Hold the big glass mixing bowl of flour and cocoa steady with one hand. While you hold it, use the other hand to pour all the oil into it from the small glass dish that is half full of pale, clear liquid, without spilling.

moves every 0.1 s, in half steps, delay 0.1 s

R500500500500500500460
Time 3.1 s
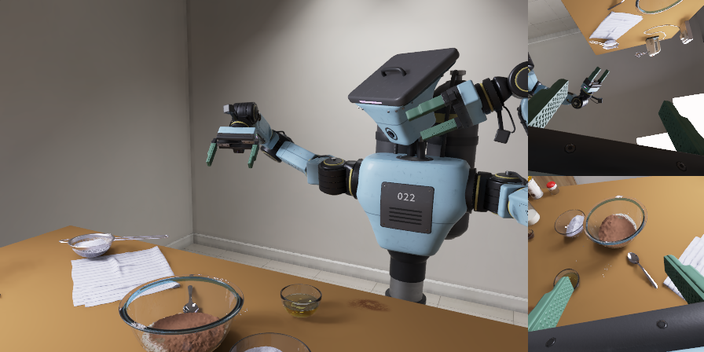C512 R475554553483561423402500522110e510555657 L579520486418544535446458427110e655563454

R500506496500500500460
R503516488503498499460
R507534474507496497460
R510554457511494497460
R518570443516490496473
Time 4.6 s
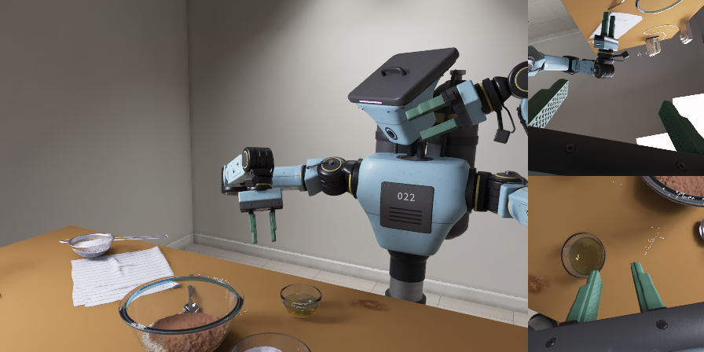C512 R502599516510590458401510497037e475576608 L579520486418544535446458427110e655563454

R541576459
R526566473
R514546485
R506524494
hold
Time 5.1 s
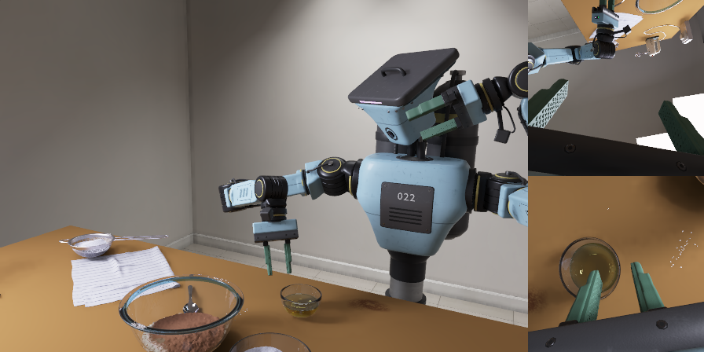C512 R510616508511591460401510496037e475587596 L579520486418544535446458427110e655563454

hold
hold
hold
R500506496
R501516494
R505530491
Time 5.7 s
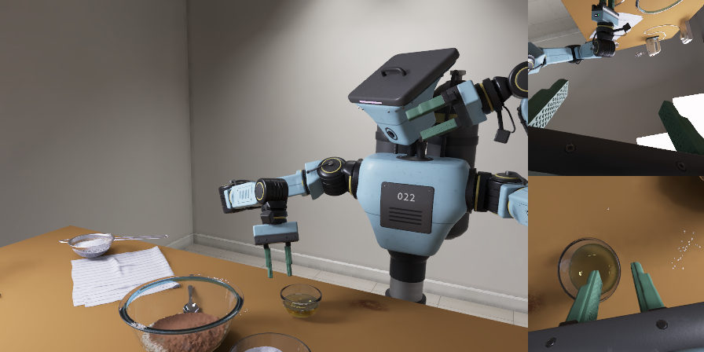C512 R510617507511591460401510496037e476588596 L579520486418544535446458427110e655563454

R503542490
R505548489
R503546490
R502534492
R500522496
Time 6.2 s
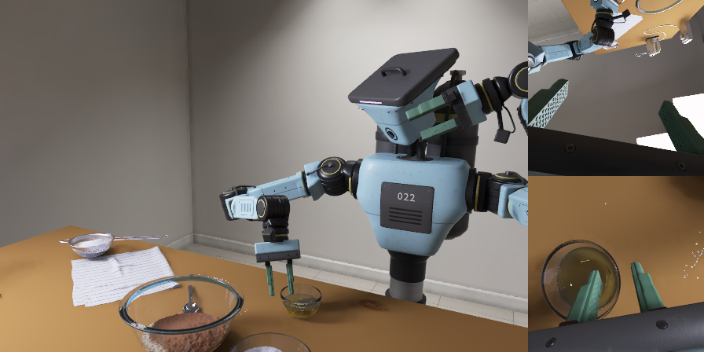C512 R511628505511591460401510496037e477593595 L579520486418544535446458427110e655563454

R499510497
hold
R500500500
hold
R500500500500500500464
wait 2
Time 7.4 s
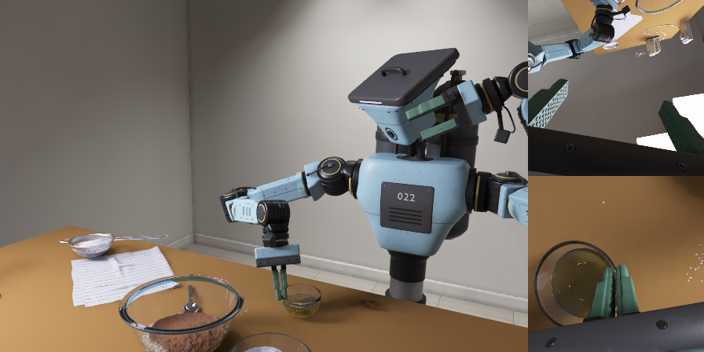C512 R511631504511591460401510496005e477594595 L579520486418544535446458427110e655563454

R500492500 L500500500500500500460
R500482500 L497502501500500500460
R500464500498502499500 L491510499498500499460
R498452503501506498500 L480518497496500500460
R493438503501512498500 L462534493493500500500
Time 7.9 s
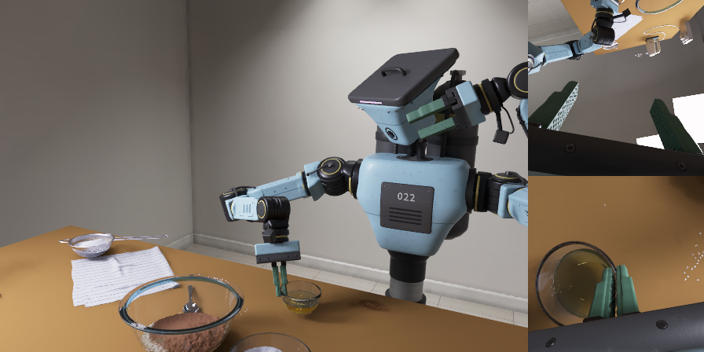C512 R511627504511591459401510496005e477593594 L578521486418545535446458427081e655564454

R489428503498516499500 L444550492488502500500
R482424503498522499500 L432562492484502500500
R473422502501526498500 L428566491481502500500
R462426498501526498500 L425570489479502499500
R450434493500526500500 L424572486475502499500
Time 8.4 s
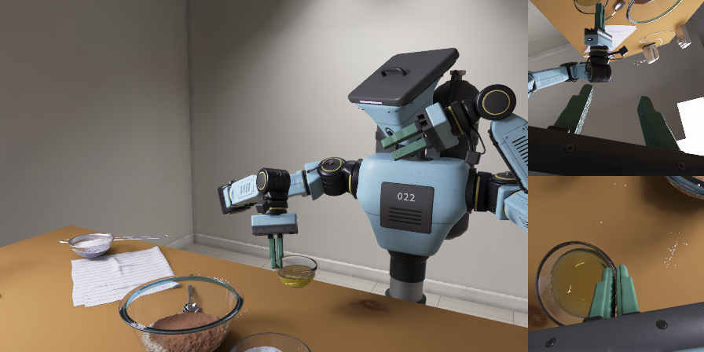C512 R507608505504591458401511513005e475587590 L563535484418549530445449433055e648570455

R439446489498524499500 L424570486473502498500
R431454486498522499500 L426570488473502498500
R424466482500516500500 L426570488472502499500
R420476477500510500500 L424572486471502501500
R419486472499502502500 L424572486472502499500
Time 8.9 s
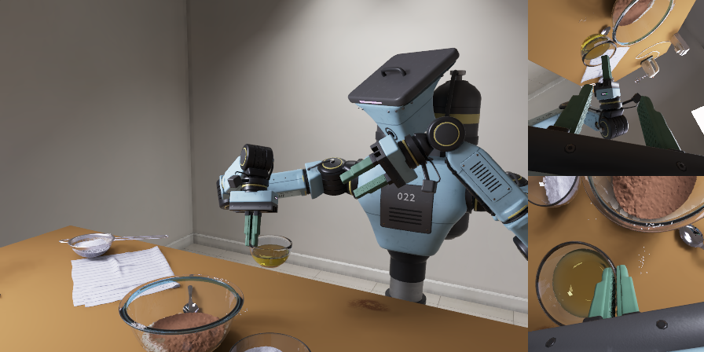C512 R490594502496591459406511533005e474581587 L542554481420556520443436449055e639576457

R417490471499496502500 L424570486471502498500
R417496468498488499500 L426570488471502498500
R418498466498482499500 L427570489472502499500
R417502463499478502500 L426572488472502499500
R418502462498474503500 L427570486474502501500
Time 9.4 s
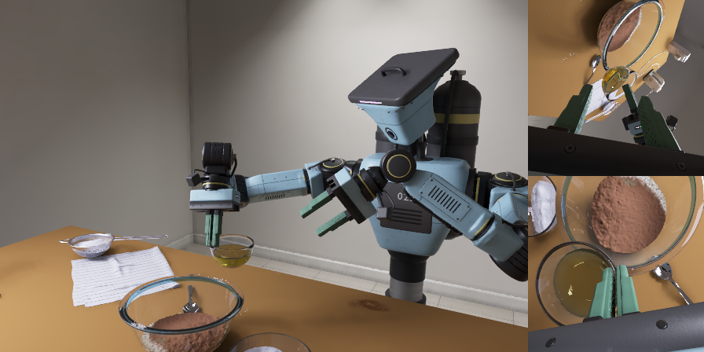C512 R467593494499591459404511527005e475580581 L521574478420560506441425470055e628580461

R418502462499472509500 L428570487477502500500
R420502463501474514500 L433570487479502499500
R425502466500476516500 L439566489481502500500e456520530
R434502469500480516500 L445560490486500501500
R447502475500484512500 L455548494490500501500
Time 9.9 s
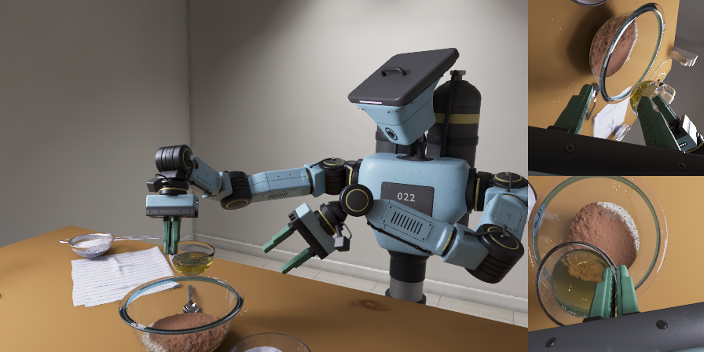C512 R446594484501591460400503503005e477574566 L502593475421561495440421488055e616585468

R459502480499488506500 L465538495493500500500
R472504488498494503500 L480526495496500500500
R484502492498496503500 L488516497497500501500
hold
hold
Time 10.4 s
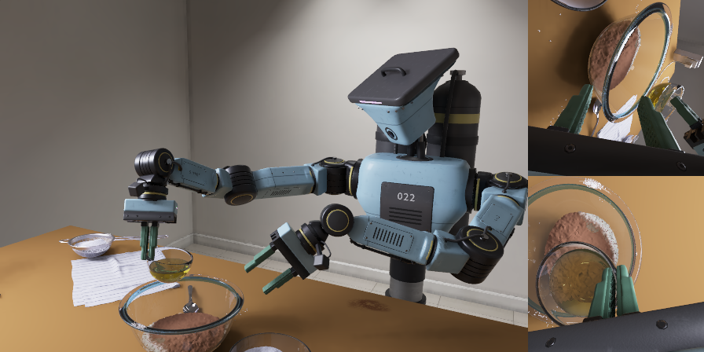C512 R435595479499591459400497494005e481569557 L494602473421560492440420494055e611587473

L500500500
R499498502501500498500
hold
hold
R502500501
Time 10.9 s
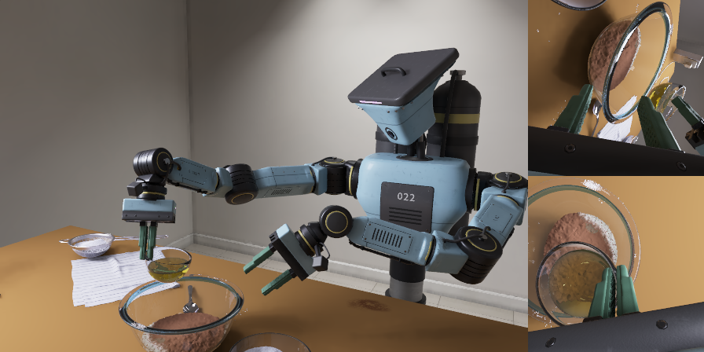C512 R435595479500591459400497493005e481568556 L494603473421560492440420494055e610587473

hold
hold
hold
hold
hold
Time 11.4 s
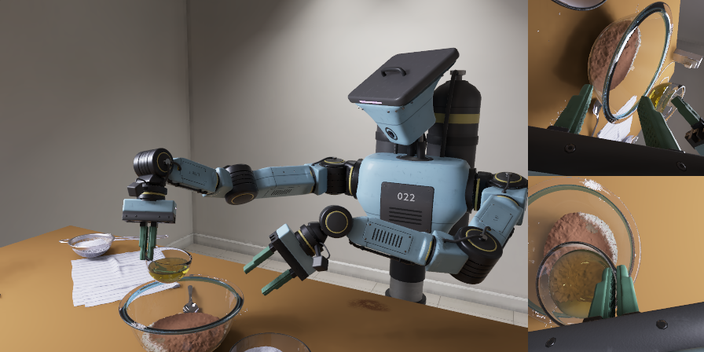C512 R435595479500591459400497493005e481568556 L494603474421560492440420494055e610587473

hold
hold
hold
hold
L494504499
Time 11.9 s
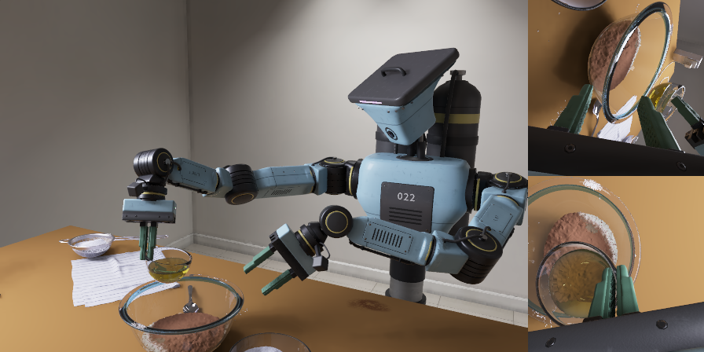C512 R435595479500591459400497493005e481568556 L494603474421560492440420494055e610587473

L487510499
L475524499
L467536496
L464542497
L467540496
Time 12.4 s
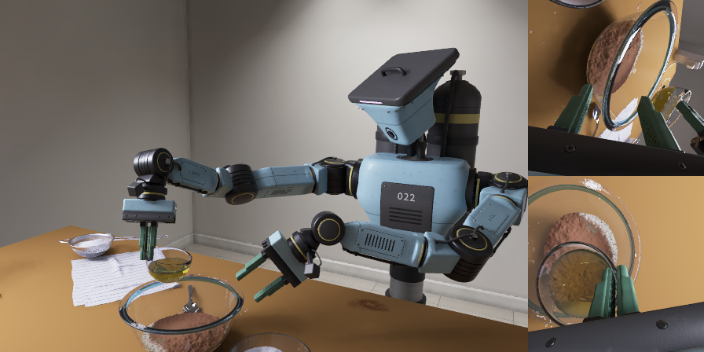C512 R435595479500591459400497493005e481568556 L488607473421560492440420494055e606588477

L476530497
L485518498
L494508499
hold
hold
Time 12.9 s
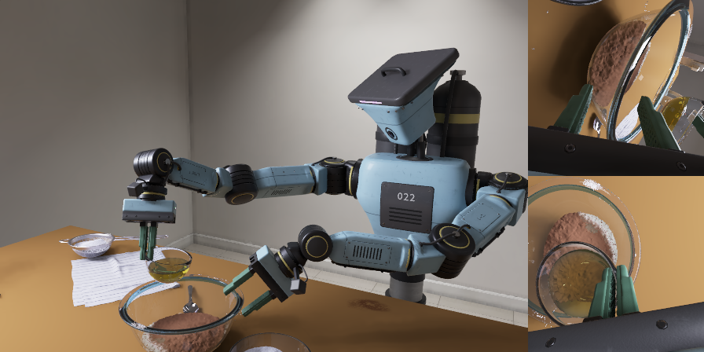C512 R435595479500591459400497493005e481568556 L483614472421560492440420494055e601588483

hold
hold
hold
hold
L500500500500500500460
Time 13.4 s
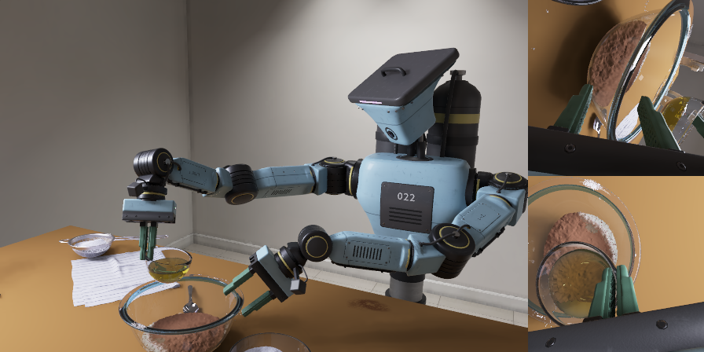C512 R435595479500591459400497493005e481568556 L483614472421560492440420494055e601588483

L500500500500500500460
L500500500500500500460
L500500500500500500460
hold
hold
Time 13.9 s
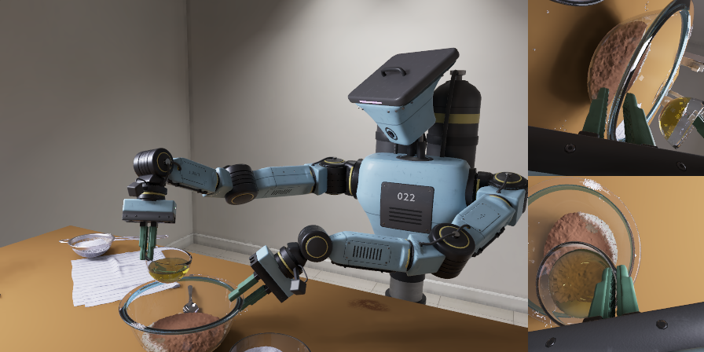C512 R435595479500591459400497493005e481568556 L483615472421560492440420494019e601588483

hold
hold
hold
hold
hold
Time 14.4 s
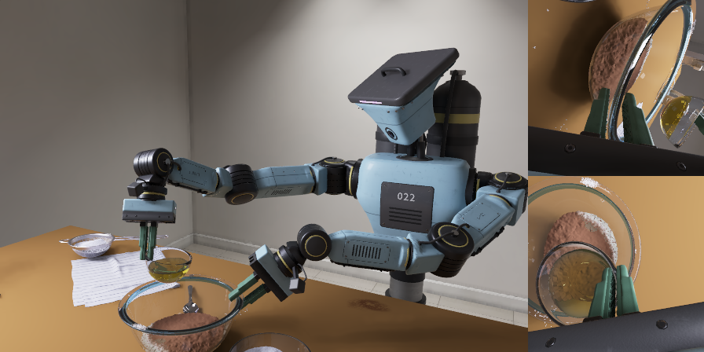C512 R435595479500591459400497493005e481568556 L483614473421561492439421495017e600588483

hold
hold
hold
hold
R500496496499498502500
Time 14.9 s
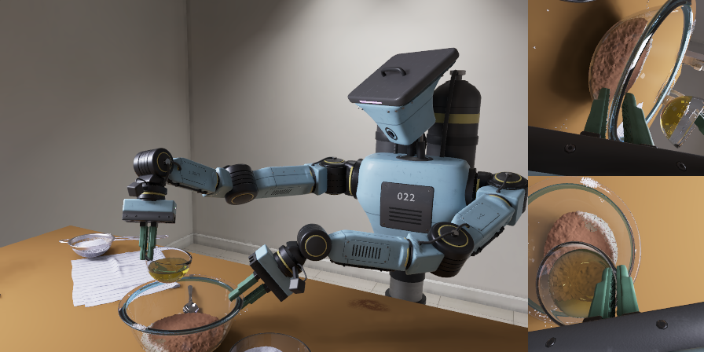C512 R435595479500591459400497493005e481568556 L483614473421561492439421495017e600588483

R498494487499496506500
R496492479500494512500
R496488472500490516500
R496484465496486521500
R493482461495484527500
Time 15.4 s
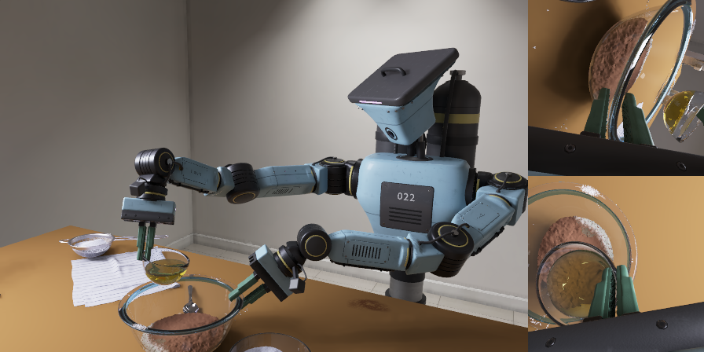C512 R434594475494591459401488488005e483566553 L483614473421561492439421495017e600588483

R497482458494484529500
R500482462495484527500
R503486469494484525500
R505488473494486522500
R506490478492486521500
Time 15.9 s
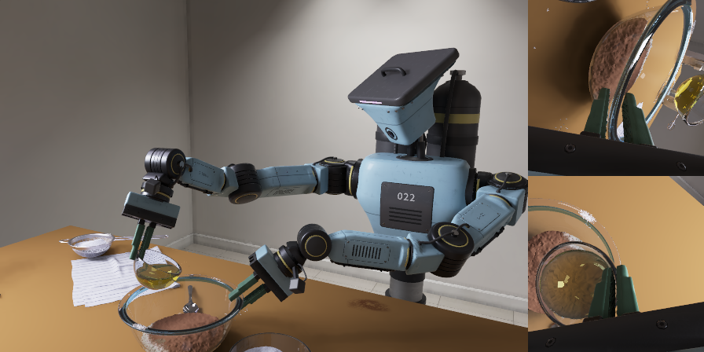C512 R434590465478585452411463475005e484567551 L483614473421561492439421495017e600588483

R508488479492486521500
R509490482492486521500
R510490483492486521500
R513490487492486521500
R514490488490486520500
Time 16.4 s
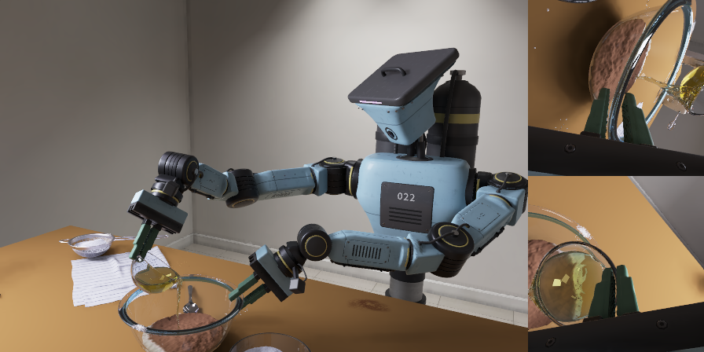C512 R435587459468575442424444468005e482571555 L483614473421561492439421495017e601588483

R514488492490486520500
R516490496490486520500
R517490499489486519500
R516490500489486519500
R518488501488486521500
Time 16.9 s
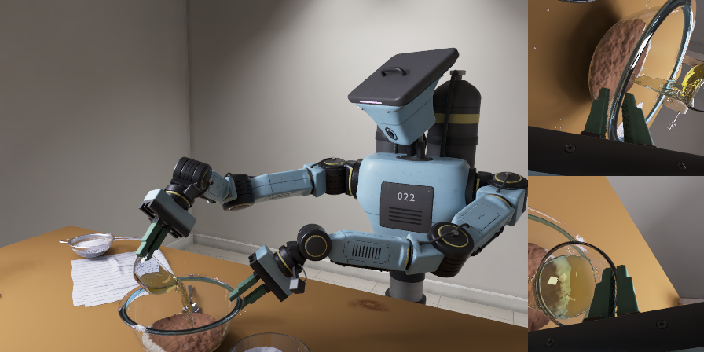C512 R439585458463563431441427465005e479576563 L483614473421561492439421495017e600588483

R521488501486486519500
R520490503486486519500
R518490504486486519500
R519488507484484518500
R521488508484484518500
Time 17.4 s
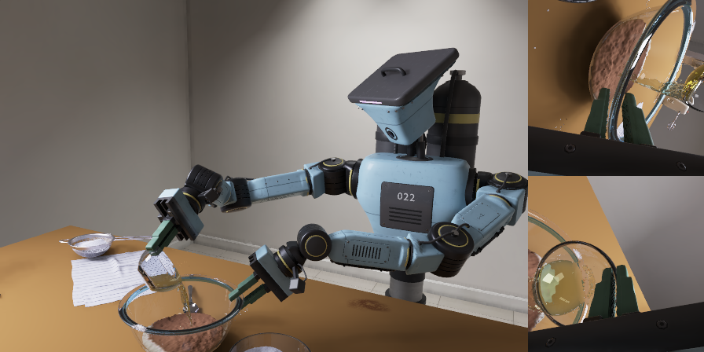C512 R444582458463546419460414469005e476580573 L483614473421561492439421495017e600588483

R520490510483484520500
R522492511480484521500
R522492514479482520500
R521492515479482520500
R520492517478482521500
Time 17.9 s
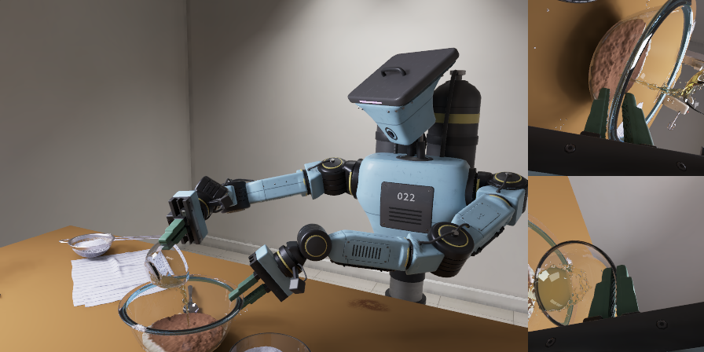C512 R450579461470524408481404481005e475584584 L483614473421561492439421495017e600588483

R521496520476482520500
R518498520475480518500
R518498520475480518500
R515500521473482517500
R514502523473482517500
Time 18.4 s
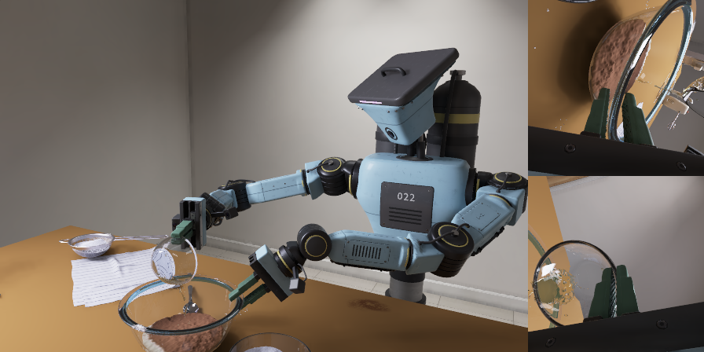C512 R455578467485498401501400502005e475588594 L483614473421561492439421495017e600588483

R511502521476484513500
R507502519479486511500
R506500513484490507500
R503500507491494504500e499496502
R503500502
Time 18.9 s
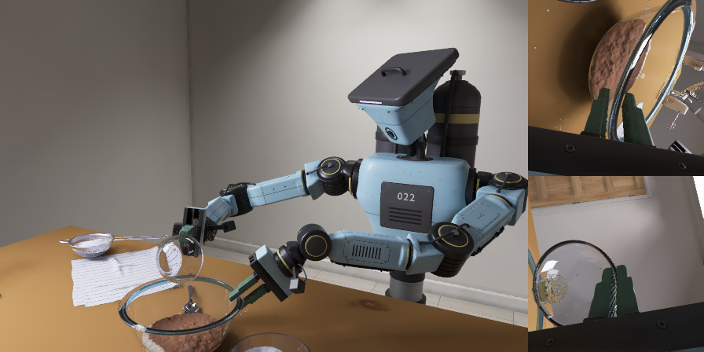C512 R457579472499477403510403523005e477591598 L483614473421561492439421495017e600588483

hold
hold
R500498500499500502500
hold
hold
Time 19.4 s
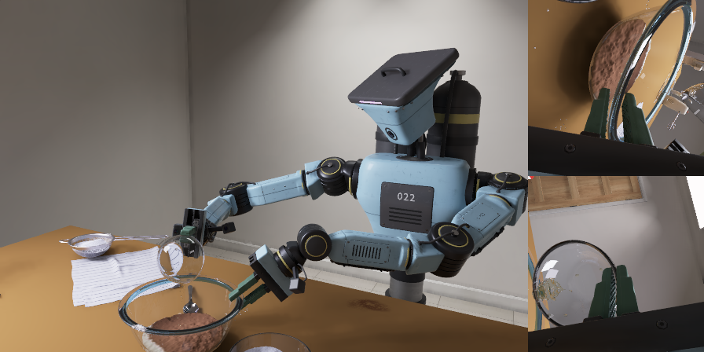C512 R458579473501475403511404525004e476590598 L483614473421561492439421495017e600588483

hold
R501500498
hold
hold
hold
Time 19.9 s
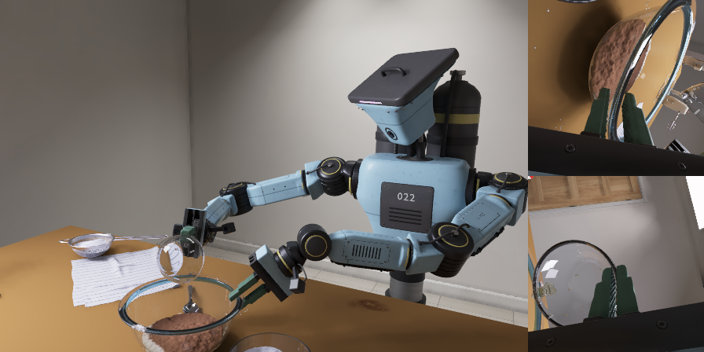C512 R458579473501475403511404525004e476590598 L483614473421561492439421495017e600588483

hold
hold
hold
hold
hold
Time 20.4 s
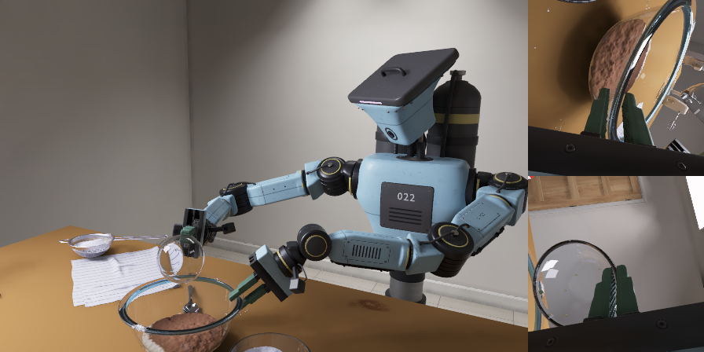C512 R458579473501475403511404525004e476590598 L483614473421561492439421495017e600588483

hold
hold
hold
hold
hold
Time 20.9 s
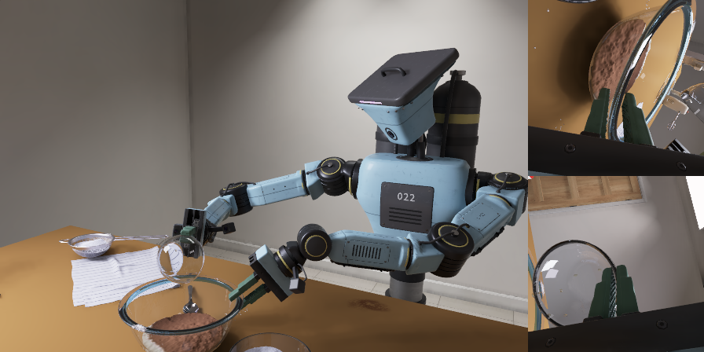C512 R458579473501475403511404525004e476590598 L483614473421561492439421495017e600588483

hold
hold
hold
hold
hold
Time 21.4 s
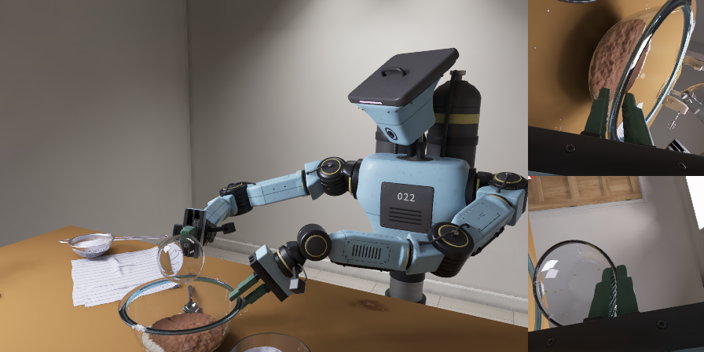C512 R458579473501475403511404525004e476590598 L483614473421561492439421495017e600588483

hold
hold
hold
hold
hold
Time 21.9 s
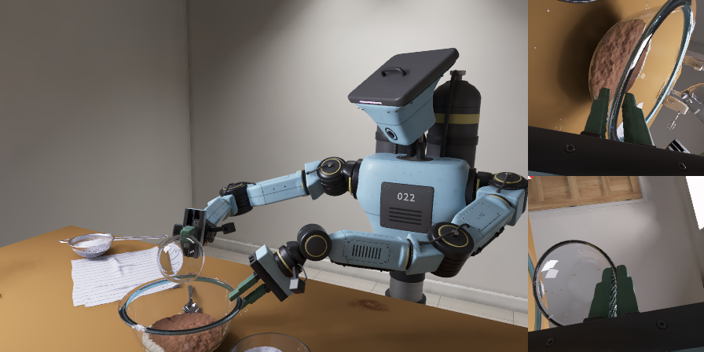C512 R458579473501475403511404525004e476590598 L483614473421561492439421495017e600588483

hold
hold
hold
hold
hold
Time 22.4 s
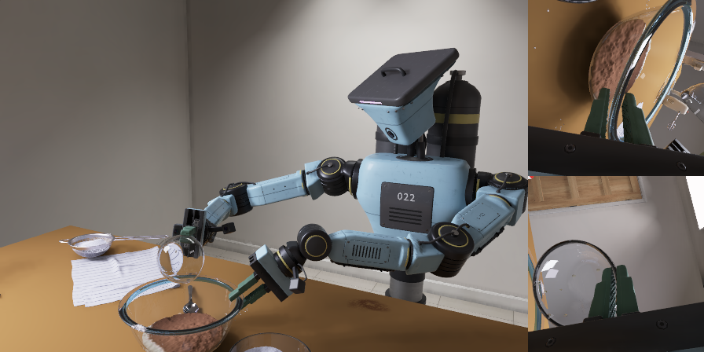C512 R458579473501475403511404525004e476590598 L483614473421561492439421495017e600588483

hold
hold
hold
hold
hold
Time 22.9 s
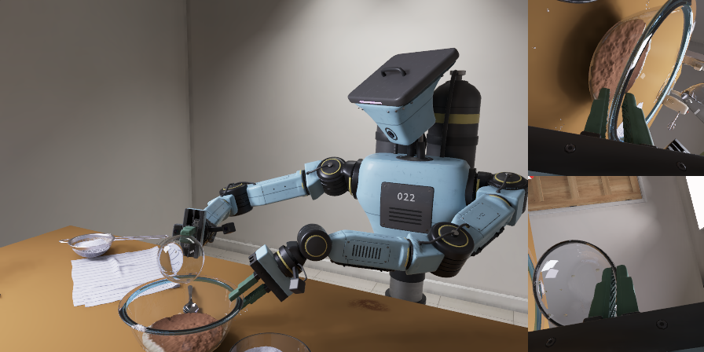C512 R458579473501475403511404525004e476590598 L483614473421561492439421495017e600588483

hold
R498498496507500497500 L500500496501496503540
R497498493513502494500 L500500496501496503540
R496498491520504491500 L499500497501498503540
R496500488527506486500 L501498503499500502526
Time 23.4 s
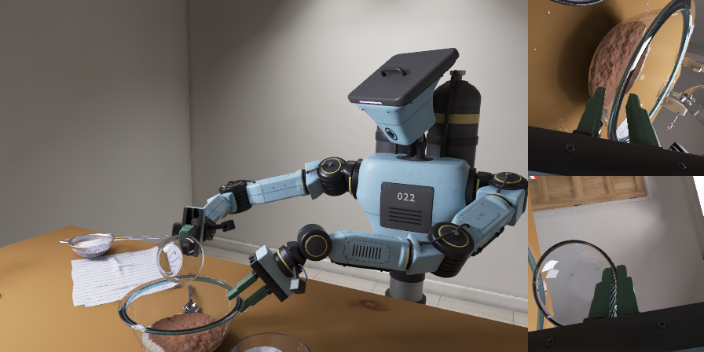C512 R457579472500480402509402520004e476588599 L483614472421561491439421494034e601588483

R491498488530512485500 L503494502499500502500
R492500490531516484500 L507490500
R497500493529516483500 L512484503
R498496496527518483500e497466489 L517476503
R504496498525520482500 L524470503
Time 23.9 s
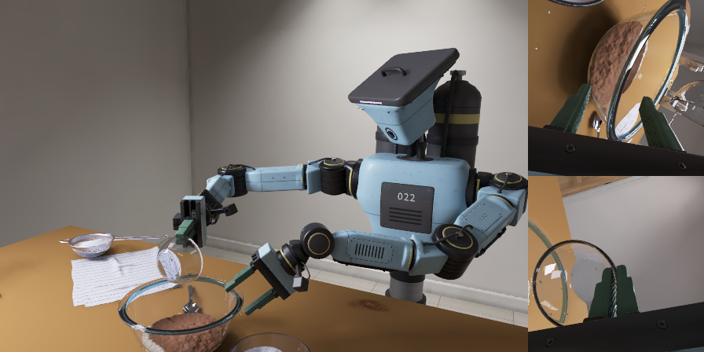C512 R456579469488508401495400493004e474573598 L484612472421560491440420494060e602588481

R510500499525522482500 L526466504
R508494502522524483500 L528466503
R511494505521524480500 L530462504
R516496508520524479500 L530460504503500499500
R519496511520524479500 L531460503504500500500
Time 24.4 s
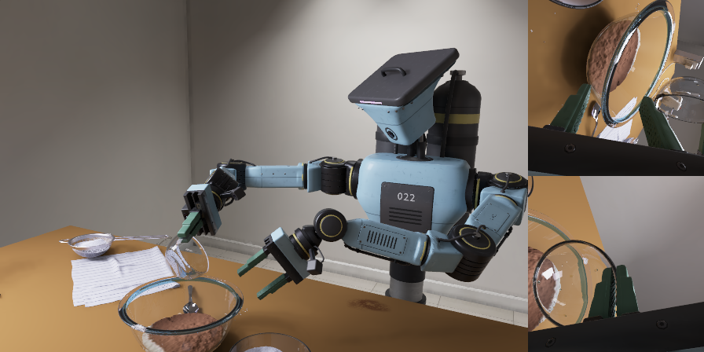C512 R458578469472534410475407473004e473570593 L492603473421560491440420494060e609586474

R521498515518524478500e500478477 L533462504507500500500e522498483
R525498517518524478500 L536462506509500501500
R530500520516524477500 L538460507509500501500
R532502524515524476500 L539458505510498499500
R537502527515524476500 L538458507512498500500
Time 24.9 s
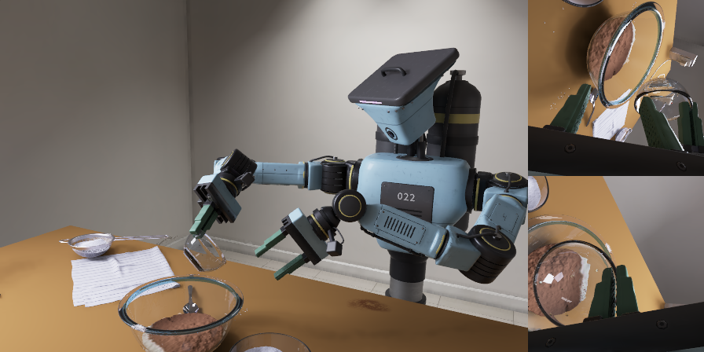C512 R464578474462555426450420467004e473565587 L501593474420560495441420489060e615585469

R542504530514524473500 L540458508512500500500
R547508531512522472500 L542458507512500500500
R549512535513520471500 L542456507513498501500
R551514536513520471500 L542458507516498500500
R554518535512520470500 L542458507516500500500
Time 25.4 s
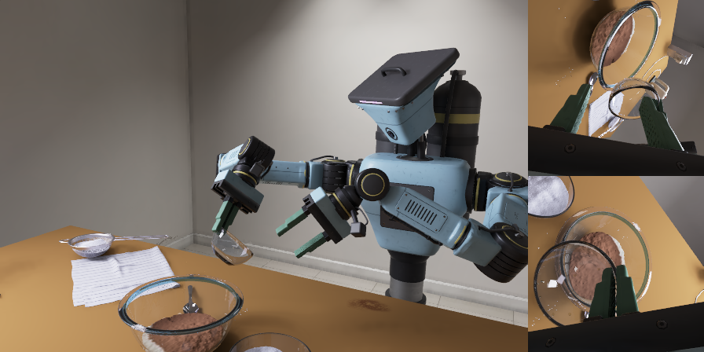C512 R476580482464573442425440471004e474562582 L512581476420560500441422479060e622582464

R554522535508520467500 L541460506514500499500
R555526536508518467500e500498504 L539462505514498499500
R556532539508516467500e499498513 L538464507513498501500
R557538537506514466500e497508520 L535468507513498501500
R558544535506512464500 L531472507512500500500
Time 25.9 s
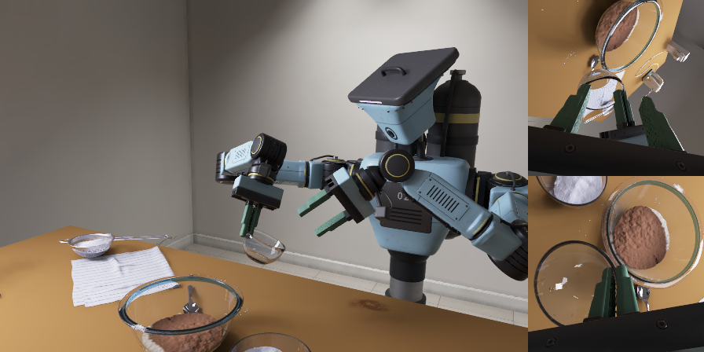C512 R491586492479586454407467482005e474562583 L524570478420559507442426467060e629579461

R555554533506512464500 L526474504510500499500
R553568532503512464500 L520482503507500500500
R551580528504510467500 L515486502506500501500
R542588523502508473500 L508492502
R534592518501506479500
